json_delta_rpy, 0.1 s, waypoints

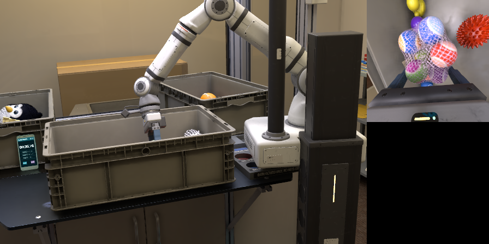R -13 542 120, -44 -11 -89, 87 21 -45, 97. Base. Camera -1403 472 626, 96 -2 -28, -3 -100 -5

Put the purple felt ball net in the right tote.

{"arm": {"position": {"x": 48.5, "y": -25.0, "z": 84.9}, "rotation": {"roll": -0.1, "pitch": 0.3, "yaw": 0.0}, "grip": 0.80}, "base": {"forward": -0.3, "left": 0.0, "turn_left": 0.0}}
